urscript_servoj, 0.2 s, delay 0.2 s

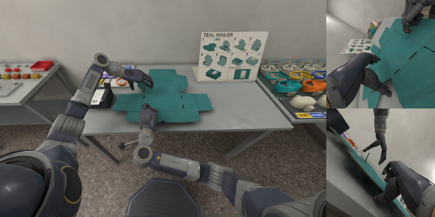R joints -16 27 -66 92 -59 -84 62, 453 113 36, 75 -12 -65, 65 24 72, 28, tips 16 17 106, 16 76 107, 6 44 75, -10 40 66, -21 39 60. L joints 38 64 -48 62 91 -83 -80, 609 192 74, 30 -19 -93, -5 97 -22, 96, tips 15 12 123, 21 -106 124, 4 -106 125, -12 -107 122, -28 -103 103. Torso joints 412. Base. Head 7 51. Camera 109 11 518, 63 7 -78, 11 -99 0
servoj([-0.2746, 0.4633, -1.1573, 1.6112, -1.0295, -1.4618, 1.0735]) # right
rq_move(181) # right
set_thumb([0.016, 0.017, 0.106]) # right
set_index([0.016, 0.076, 0.107]) # right
set_middle([0.006, 0.044, 0.075]) # right
set_ring([-0.010, 0.040, 0.066]) # right
set_little([-0.021, 0.039, 0.060]) # right
servoj([0.6715, 1.1154, -0.8447, 1.0892, 1.5825, -1.4421, -1.3959]) # left
rq_move(0) # left
set_thumb([0.015, 0.012, 0.123]) # left
set_index([0.021, -0.106, 0.124]) # left
set_middle([0.004, -0.106, 0.125]) # left
set_ring([-0.012, -0.107, 0.122]) # left
set_little([-0.028, -0.103, 0.103]) # left
set_torso([0.412])
set_base([0.000, 0.000, 0.0000])
set_head([0.1148, 0.8857])

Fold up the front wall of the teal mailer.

servoj([-0.2754, 0.4639, -1.1567, 1.6115, -1.0286, -1.4626, 1.0727]) # right
set_thumb([0.016, 0.017, 0.107]) # right
set_middle([0.006, 0.043, 0.075]) # right
servoj([0.6054, 1.1161, -0.9115, 1.1475, 1.4954, -1.3920, -1.1431]) # left
set_middle([0.004, -0.106, 0.126]) # left
set_ring([-0.012, -0.106, 0.121]) # left
set_little([-0.028, -0.104, 0.102]) # left
set_base([0.000, 0.000, 0.0002])
